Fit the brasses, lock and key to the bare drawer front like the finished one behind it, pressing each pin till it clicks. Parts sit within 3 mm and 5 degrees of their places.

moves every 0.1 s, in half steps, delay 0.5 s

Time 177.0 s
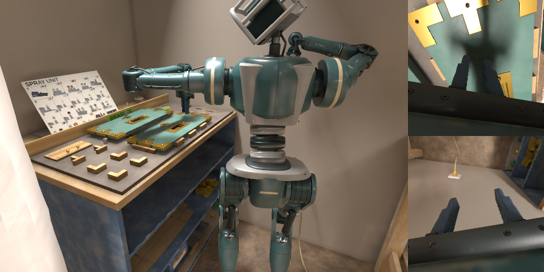C523 R608562553500600500401500512060e675526525 L473596551500600500555500417024e429545489

L404500426e534510428
L404500426
L404500426
L404500426498502501500e526500459
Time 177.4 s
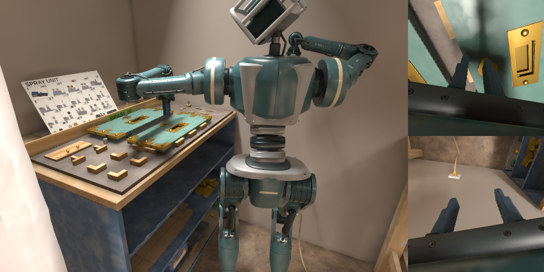C523 R608562553500600500401500512060e675526525 L450596538500600500555500417024e432547465

L406500425e522502468
L406500425e516500478
L403500425e510496485
L404500426e505494493
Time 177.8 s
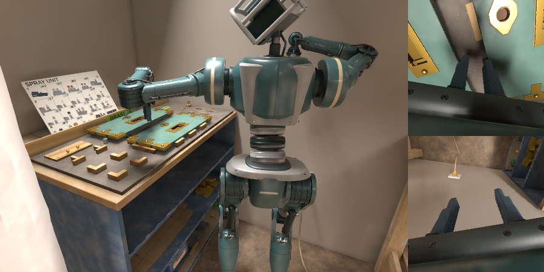C523 R608562553500600500401500512060e675526525 L430596523500600500555500417024e440549448

L404500426e500494500
L403500424e490496512
L403500424498500501500e487492518
L404500426e481490528
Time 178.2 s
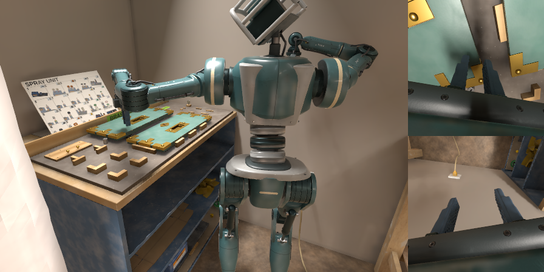C523 R608562552500600500401500512060e675526525 L409596507500600500555500416024e445549441

L410502432e475492538
L434510452e479498534
Re499504503 L462520475e485506524
L483516493
